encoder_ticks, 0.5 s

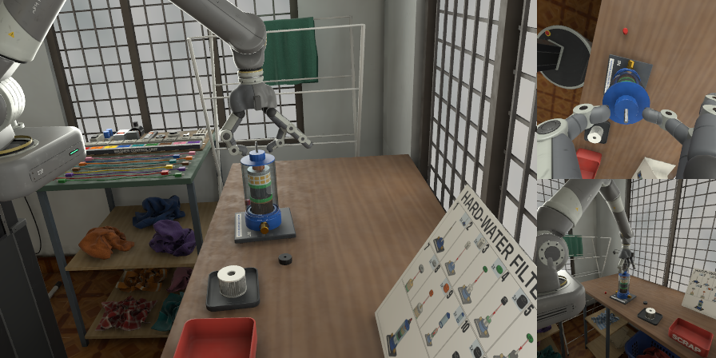R joints -21 33 5 98 -19 58 -13, 574 237 1055, -1 0 -100, 91 42 -1, 48, tips 0 -37 158, 30 123 158, 0 35 161, -30 125 157. Torso joints 871. Base. Camera 844 -839 1437, -21 90 -38, 98 19 -8
1810,2424,2104,3161,1833,2706,1901,48,0,-37,158,30,123,158,0,35,161,-30,125,157,871,0,0,2048

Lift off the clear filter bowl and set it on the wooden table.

1810,2435,2104,3169,1839,2681,1911,48,0,-37,158,30,125,156,0,35,161,-30,125,157,871,0,0,2048
